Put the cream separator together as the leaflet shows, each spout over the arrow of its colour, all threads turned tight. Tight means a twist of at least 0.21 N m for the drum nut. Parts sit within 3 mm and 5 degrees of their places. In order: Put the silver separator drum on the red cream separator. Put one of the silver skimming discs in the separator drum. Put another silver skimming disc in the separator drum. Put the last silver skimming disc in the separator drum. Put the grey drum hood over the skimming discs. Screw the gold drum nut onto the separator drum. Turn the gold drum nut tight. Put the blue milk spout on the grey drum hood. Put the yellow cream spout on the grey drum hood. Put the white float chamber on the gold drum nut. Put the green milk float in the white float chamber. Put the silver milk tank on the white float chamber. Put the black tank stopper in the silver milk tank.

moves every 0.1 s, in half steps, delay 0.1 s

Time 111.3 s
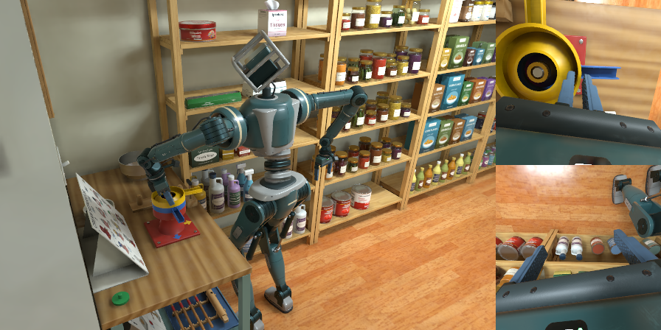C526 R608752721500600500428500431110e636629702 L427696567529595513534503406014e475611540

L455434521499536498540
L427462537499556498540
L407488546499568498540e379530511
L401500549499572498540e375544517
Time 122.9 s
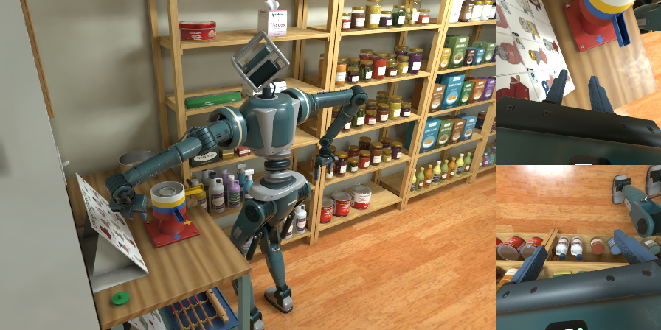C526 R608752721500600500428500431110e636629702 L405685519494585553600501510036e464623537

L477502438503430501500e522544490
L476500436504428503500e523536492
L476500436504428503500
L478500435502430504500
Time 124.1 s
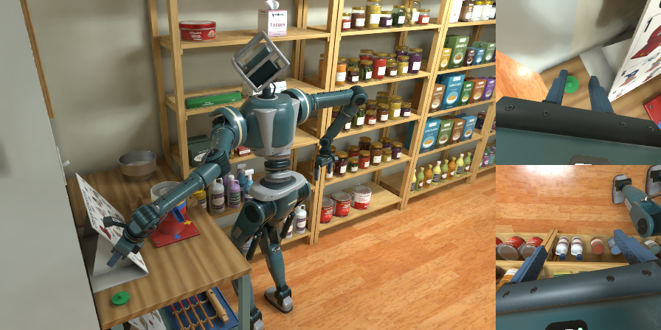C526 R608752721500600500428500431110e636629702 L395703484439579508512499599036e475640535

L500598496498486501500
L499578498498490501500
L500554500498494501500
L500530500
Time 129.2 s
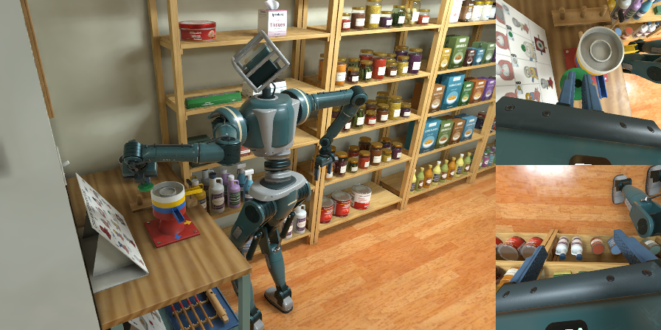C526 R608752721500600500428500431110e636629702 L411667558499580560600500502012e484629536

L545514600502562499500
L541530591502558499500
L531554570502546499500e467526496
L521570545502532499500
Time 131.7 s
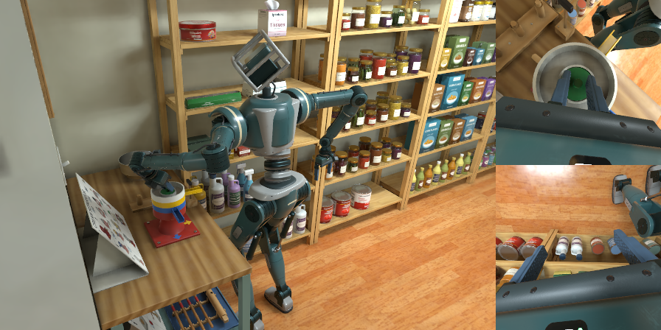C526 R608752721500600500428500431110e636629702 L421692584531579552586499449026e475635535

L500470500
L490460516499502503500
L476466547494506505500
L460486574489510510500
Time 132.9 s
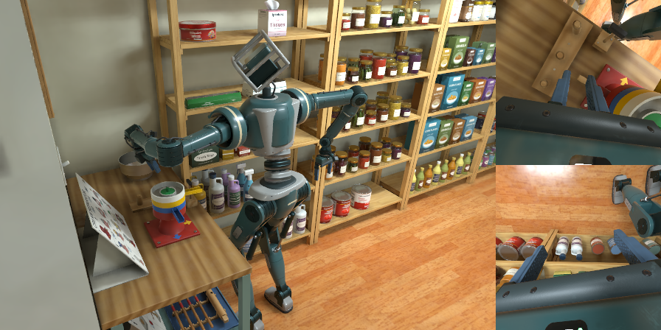C526 R608752721500600500428500431110e636629702 L398692627522593528573503432026e429637551

L449520593490514516500
L447520594490514516500
L447522594490514516500
L447522594491512518500
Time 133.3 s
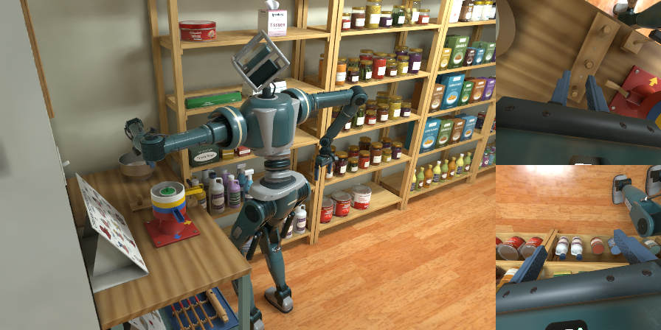C526 R608752721500600500428500431110e636629702 L386696648515597519565505424026e411641571

L449522593492512517500
L449522593492514517500
L446524592492516517500e465508605
L447524589493514519500
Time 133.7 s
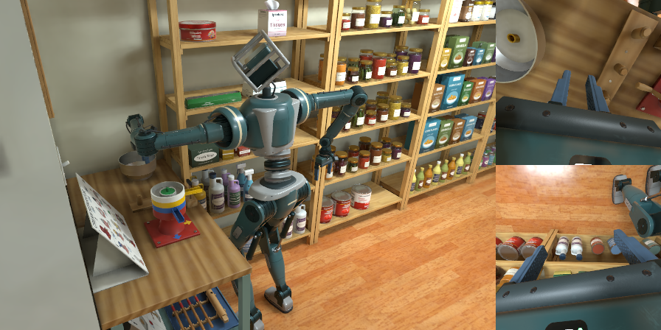C526 R608752721500600500428500431110e636629702 L377700665506599513558507419026e404644587

L449522584493512519500
L461520567495510513500
L472514544498508510500
L483508521499504507500
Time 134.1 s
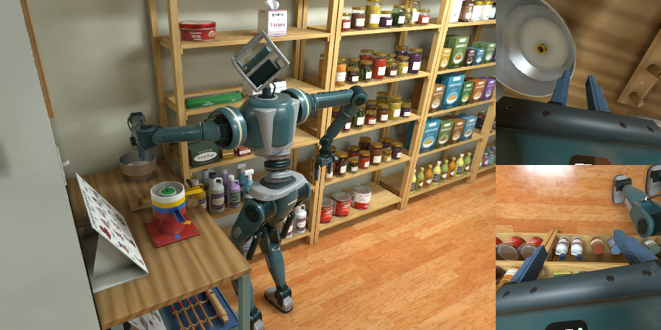C526 R608752721500600500428500431110e636629702 L367705683496600509549509413026e399646610

L493504508499502503500
hold
hold
hold
L500514500
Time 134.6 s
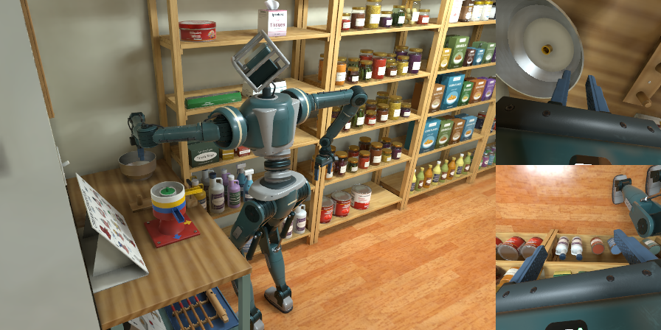C526 R608752721500600500428500431110e636629702 L366706684495600508548509413026e399646611

L501530502
L499544503
L499552503
L500554500
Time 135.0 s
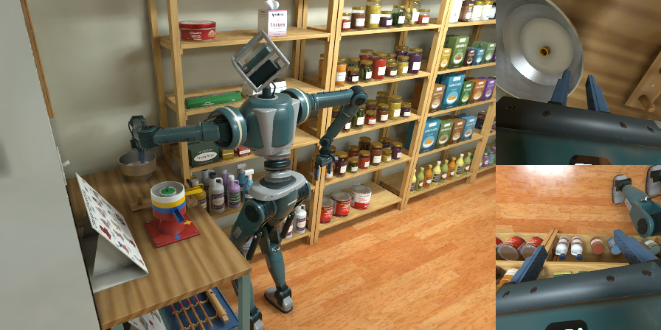C526 R608752721500600500428500431110e636629702 L366713684495600508549509413026e400650613

L502550499
L500540500e502508504
L500528500
L500512500
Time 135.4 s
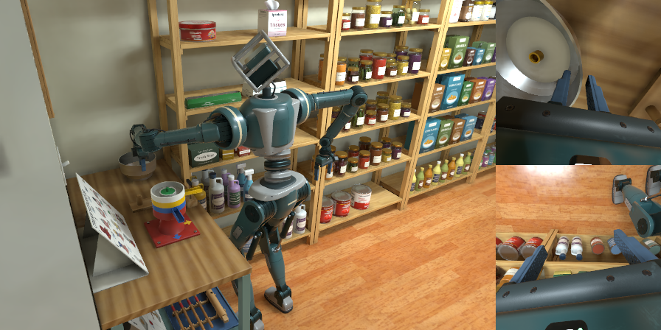C526 R608752721500600500428500431110e636629702 L366723684495600508549509413026e400653614

hold
L500500500
L500500500500500500474
L500500500
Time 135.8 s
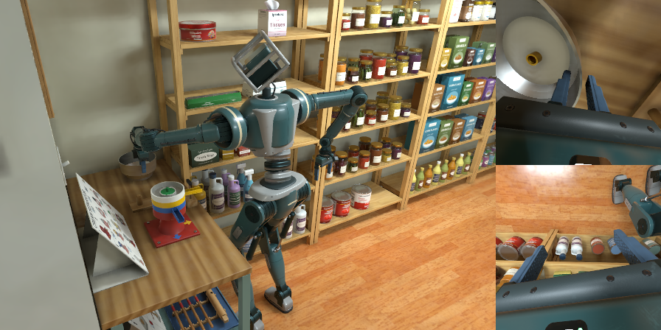C526 R608752721500600500428500431110e636629702 L366724684495600508549509413026e400653614

hold
hold
hold
hold
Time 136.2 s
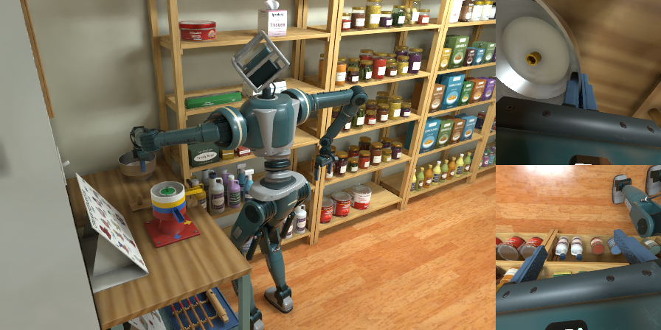C526 R608752721500600500428500431110e636629702 L366724684495600508548509413002e400653614

hold
hold
L499480498
L498458490
L496442464
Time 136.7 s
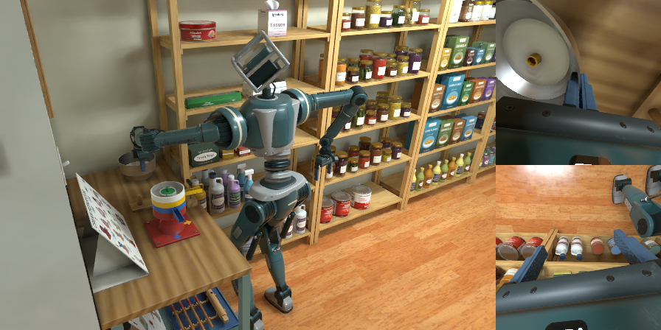C526 R608752721500600500428500431110e636629702 L366723684496600507548508413002e400653614

L497438428
L495442405
L495448401
L494452399
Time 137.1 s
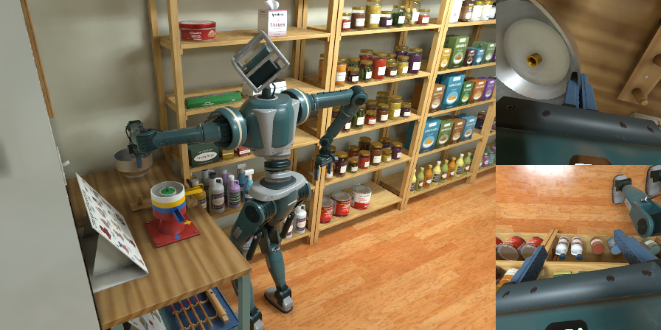C526 R608752721500600500428500431110e636629702 L366711670496600507548509413002e400647600

L496454398
L496454398503498501500
L496452398
L497452400503500501500
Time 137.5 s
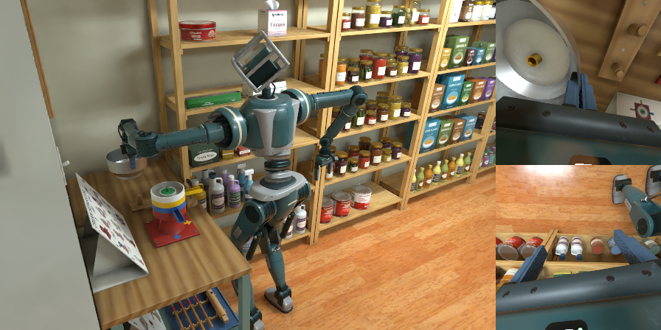C526 R608752721500600500428500431110e636629702 L365702648496600507549509413002e406643581

L500452398
L505452398
L509452398
L515454400
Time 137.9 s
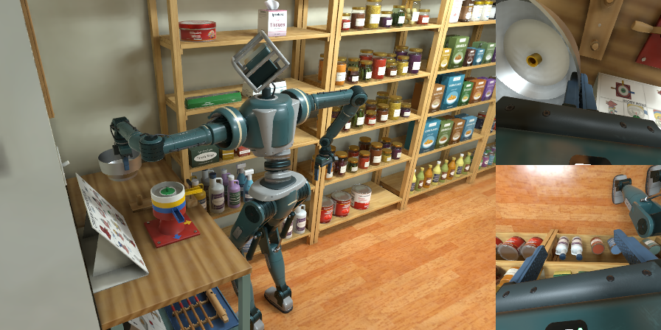C526 R608752721500600500428500431110e636629702 L365692626495600508548509413002e415640565

L521454399
L526452401
L532454403e565502445
L537454405503500501500e570506451
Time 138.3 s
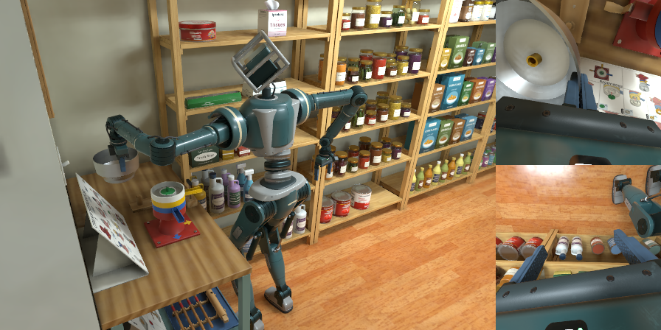C526 R608752721500600500428500431110e636629702 L370682605495600508548509413002e428637552

L540456406
L542456407
L542456407
L544456406503498501500e579468470
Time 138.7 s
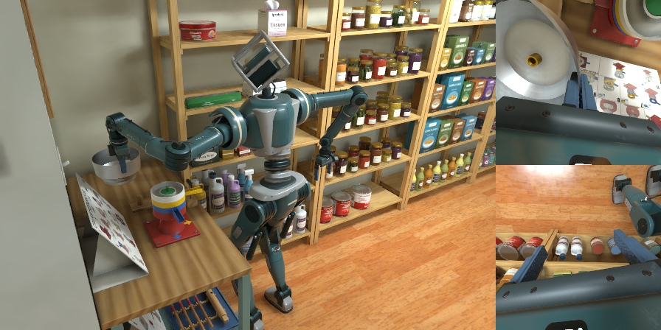C526 R608752721500600500428500431110e636629702 L379672582495600508548509413002e446637541

L544456406e579448476
L542454407e574450483
L541454408e563472488
L540458411e556486491
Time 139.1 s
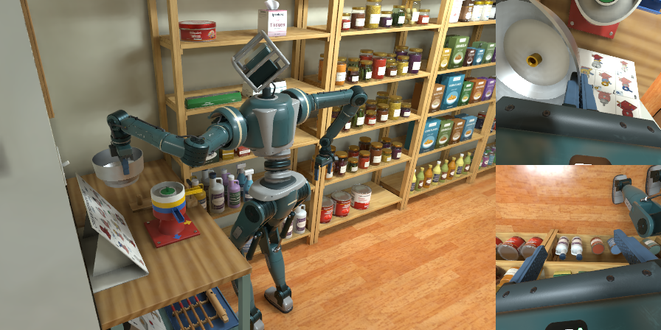C526 R608752721500600500428500431110e636629702 L388664565495600508548510413002e459629538

L538462420503500501500
L528472442
L517482465
L507490486
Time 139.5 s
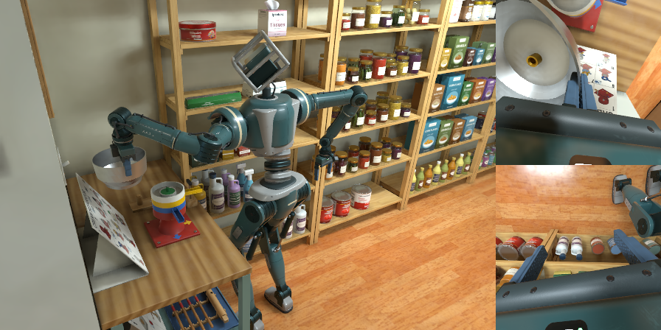C526 R608752721500600500428500431110e636629702 L396657547495600509548510413002e469627536

hold
hold
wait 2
L501498502504500503500
hold
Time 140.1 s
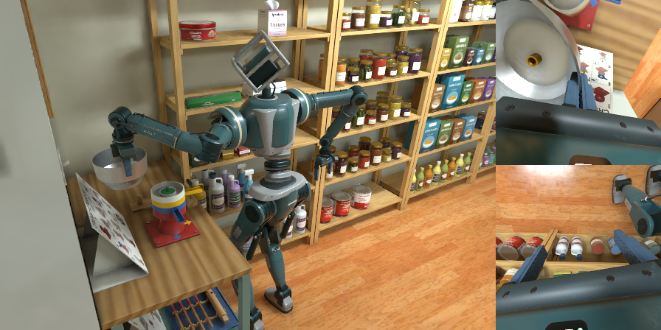C526 R608752721500600500428500431110e636629702 L396656546495600508548510413002e469627536

hold
L499496503
hold
hold
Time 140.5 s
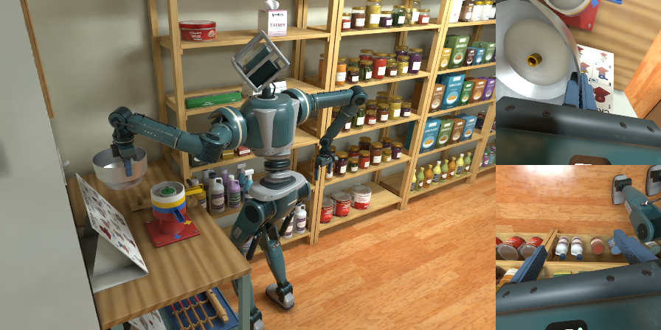C526 R608752721500600500428500431110e636629702 L396656546495599509548510413002e469627536

hold
B500497500
B500491500
B500484500
B501479500
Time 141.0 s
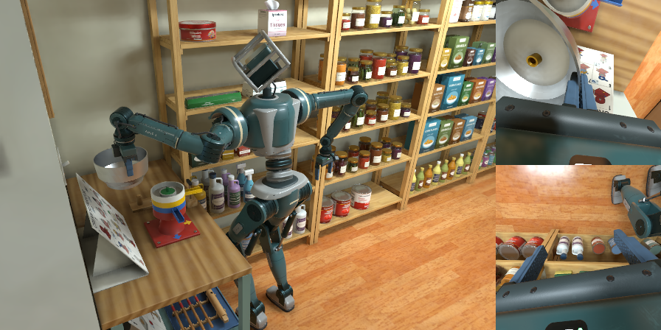C526 R610751723500600500428500431110e638629704 L399656548495599509548510413002e472627539

B502474500
B502470500
B502466501
B502465501
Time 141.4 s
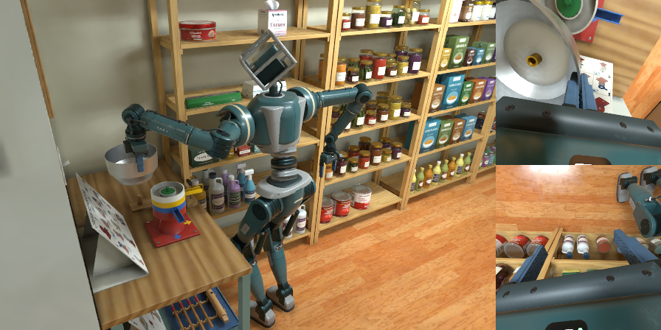C526 R617752731500600500428500431110e644629711 L406656556495599509548510413002e478627545

B502464500
B502465500
B502467500
B501470500
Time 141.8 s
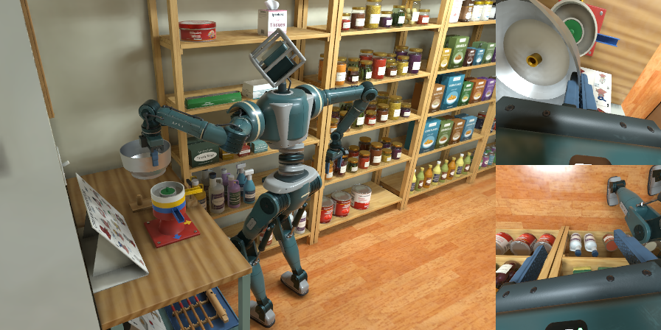C526 R627752743500600500428500430110e654629722 L416656567495599509549510413002e488627556

B501474500
L499498498 B501479500
B501484500
B501490500
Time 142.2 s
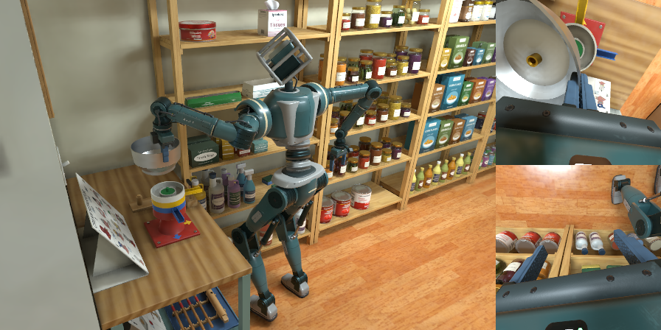C526 R635752751500600500428500431110e663629732 L424656575494599509548510413002e497627566

hold
hold
hold
hold
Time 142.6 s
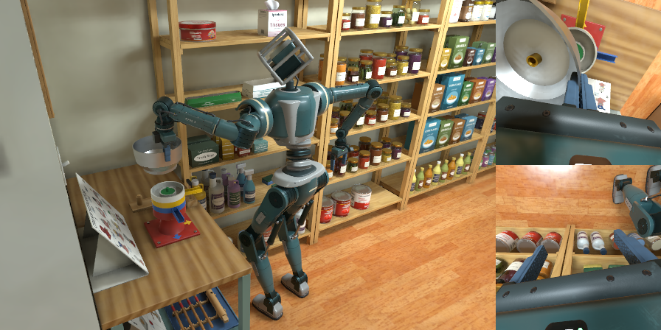C526 R636752751500600500428500430110e664629733 L425656576495599509549510413002e498627566

hold
L509508487
L518520472
L529530458502500504500
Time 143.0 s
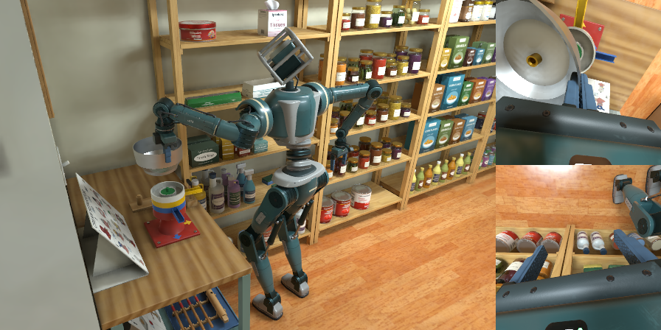C526 R636752751500600500428500431110e664629733 L426658573495599509548510413002e500628566

L532536452
L530540457
L523540465
L515538480
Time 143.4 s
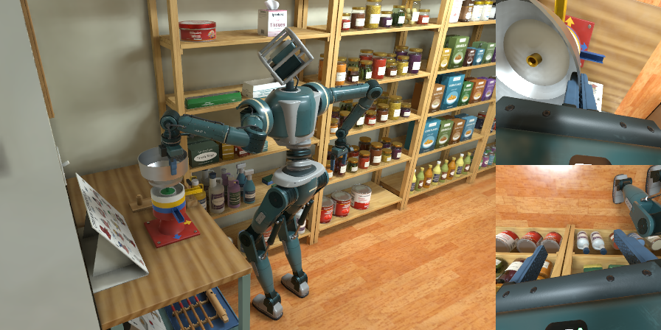C526 R636752751500600500428500431110e664629732 L432667564494599508548511413002e508632565

L508536489
L503530496502500504500
L500522500
L501510502
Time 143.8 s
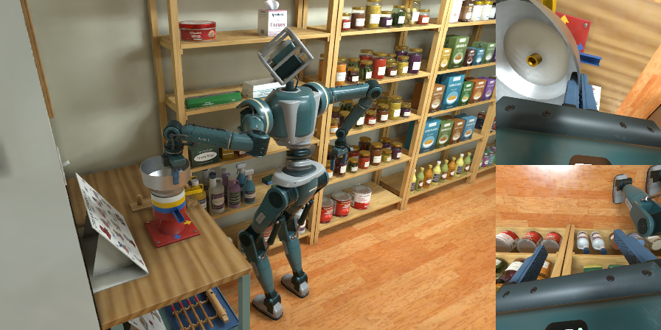C526 R636752751500600500428500431110e664629732 L433675562493599508548511413002e510635565

hold
hold
L501500502499500498520
hold
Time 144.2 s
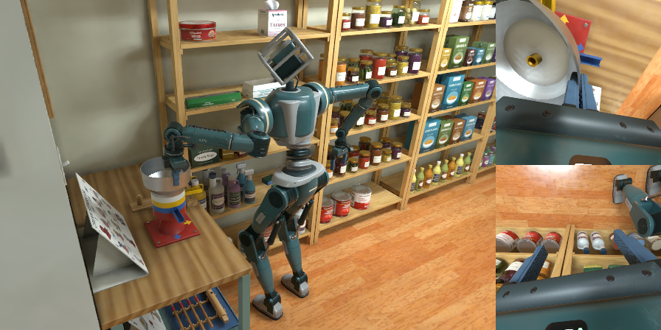C526 R636752751500600500428500431110e664629732 L433675563493599508548510413007e510635565

hold
hold
L499498498
L499480498
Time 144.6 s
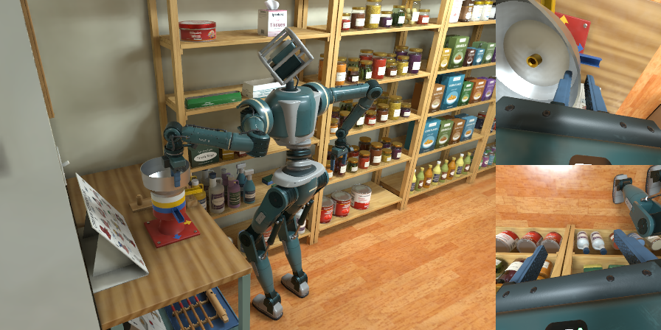C526 R636752751500600500428500431110e664629733 L434675563493599508548510413022e510635565

L499456503500502500514
L500430513500506500500
L500420529500516500500
L500446562499538498500
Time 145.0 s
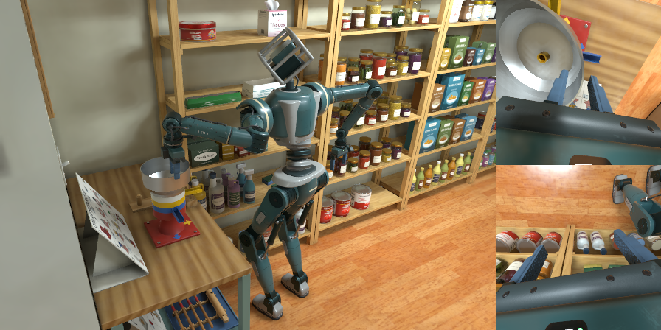C526 R636752751500600500428500430110e664629733 L433664564493599508546510412036e509631566

L501482597496560497500e478502500
L502500612496570497500e475510499
L503500614497572499500e472490502
L503500614497570499500e467478505
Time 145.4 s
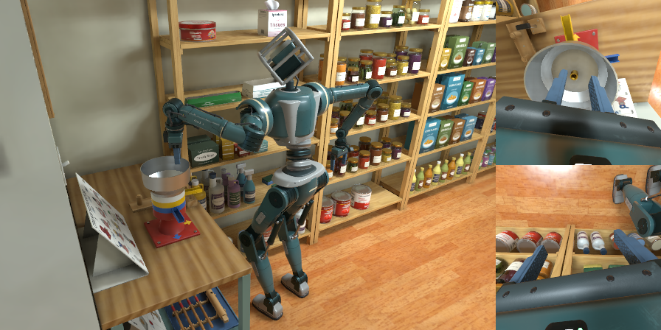C526 R636752751500600500428500431110e664629732 L434659584498600507504507400036e504630566

L501502615497570499500e456482505
L500504613497570499500e451472510
L500504613496572502500e448460516
L502514612496570502500e440470517
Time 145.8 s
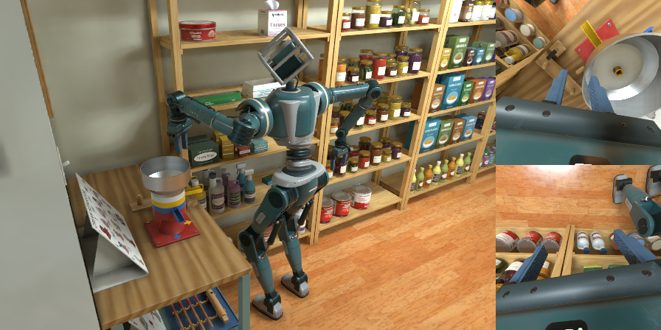C526 R636752751500600500428500430110e664629733 L434660611501600503448503415036e493622568

L501530606498566501500
L499560582498554501500
L500588560499544503500
L501604535501530502500
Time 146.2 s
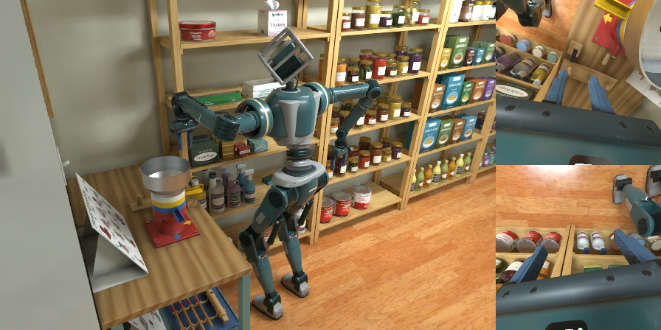C526 R636752751500600500428500431110e664629732 L434669628501600500420501440036e482622571

L502610519501518502500
L501606506500510500500
L501596502500508500500
L499572498
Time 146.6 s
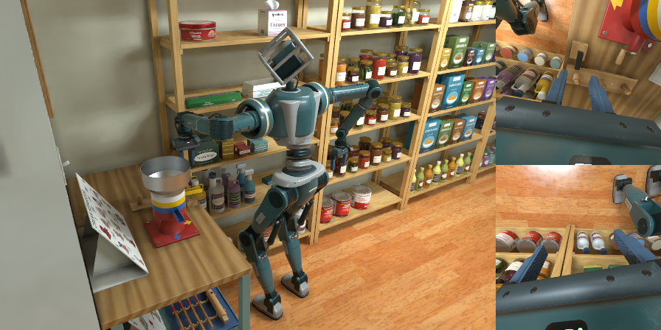C526 R636752751500600500428500431110e664629732 L434692632501600500413501451036e477623572

L499544498501502502500e492508502
L500520500
hold
hold
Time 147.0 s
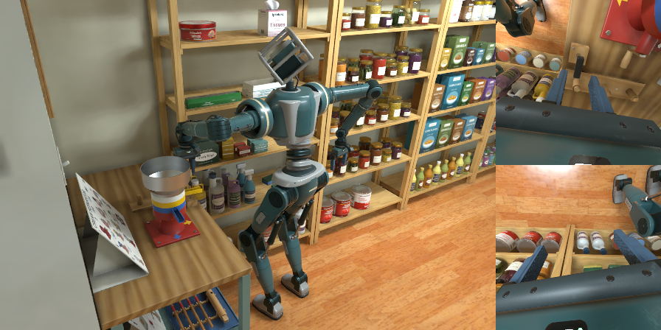C526 R636752751500600500428500431110e664629733 L434700632500600500412500453036e475624573

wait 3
L499500498
hold
L499500498
hold
hold
L500516500500498500500
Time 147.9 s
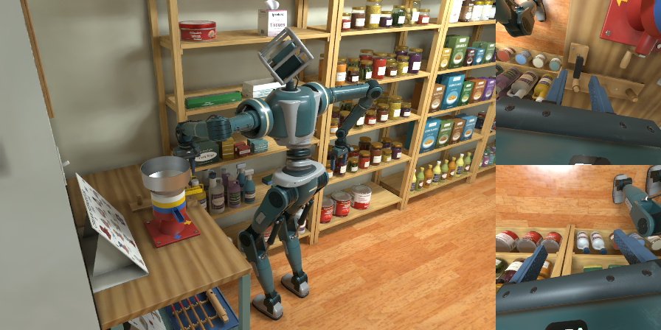C526 R636752751500600500428500431110e664629733 L434700632500600500412500452036e475624573

L500534500500496500500
L500548500497496499500
L500552500498496501500
L500544500500498500500
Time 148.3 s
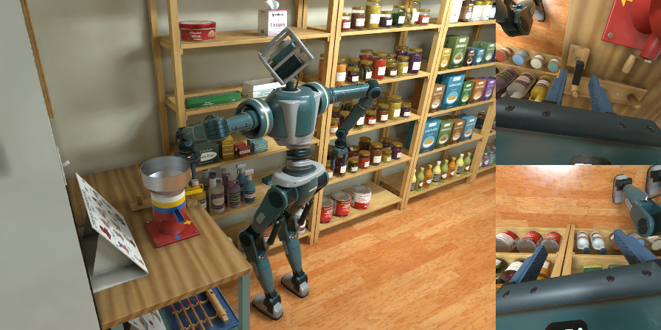C526 R636752751500600500428500431110e664629733 L434708632500600499413500450036e472624574

L502532499
L500516500
hold
hold
